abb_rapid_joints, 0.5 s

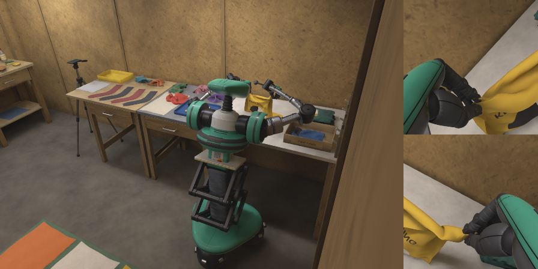R joints 119 55 -79 121 57 -88 76, 566 -158 228, 29 2 -96, 94 -19 28, 0, tips 12 47 123, 23 49 125, 2 48 125, -13 47 122, -27 49 110. L joints 87 33 -48 97 56 -72 25, 651 56 194, 23 -19 -95, -85 43 -29, 0, tips 16 -37 125, 22 -52 126, 5 -51 126, -13 -47 122, -28 -49 109. Torso joints 140. Base. Camera -1395 -652 1164, 74 42 -53, 46 -89 -5
T_ROB_R: MoveAbsJ [118.7,54.6,-78.9,121.1,56.8,-88.2,75.6], vmax, fine, tool0;
T_ROB_R: g_MoveTo 0.0;
T_ROB_R: Set_thumb [11.9,46.8,123.3];
T_ROB_R: Set_index [22.6,49.4,125.4];
T_ROB_R: Set_middle [2.1,47.6,125.3];
T_ROB_R: Set_ring [-12.9,46.6,121.9];
T_ROB_R: Set_little [-27.1,49.3,109.6];
T_ROB_L: MoveAbsJ [86.8,33.1,-48.0,97.1,56.2,-71.7,25.3], vmax, fine, tool0;
T_ROB_L: g_MoveTo 0.0;
T_ROB_L: Set_thumb [15.7,-36.5,125.0];
T_ROB_L: Set_index [22.0,-51.9,126.2];
T_ROB_L: Set_middle [5.1,-51.2,126.5];
T_ROB_L: Set_ring [-12.9,-47.2,121.7];
T_ROB_L: Set_little [-27.9,-48.7,109.2];
Set_torso [139.6];
Set_base [0.0,0.0,0.0];

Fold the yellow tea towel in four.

T_ROB_R: MoveAbsJ [115.3,55.3,-79.5,129.2,60.2,-92.1,82.8], vmax, fine, tool0;
T_ROB_R: Set_thumb [18.7,74.4,107.8];
T_ROB_R: Set_index [18.4,30.3,116.7];
T_ROB_R: Set_middle [4.7,39.0,120.5];
T_ROB_R: Set_ring [-12.8,47.1,121.9];
T_ROB_R: Set_little [-27.5,49.7,109.6];
T_ROB_L: MoveAbsJ [82.3,39.3,-49.2,105.9,59.1,-75.4,28.4], vmax, fine, tool0;
T_ROB_L: Set_thumb [19.0,-69.9,109.3];
T_ROB_L: Set_index [18.8,-31.7,117.1];
T_ROB_L: Set_middle [4.8,-40.8,121.1];
T_ROB_L: Set_ring [-12.9,-47.4,121.7];
T_ROB_L: Set_little [-27.8,-49.0,109.2];
Set_torso [140.9];
Set_base [0.1,0.2,0.0];
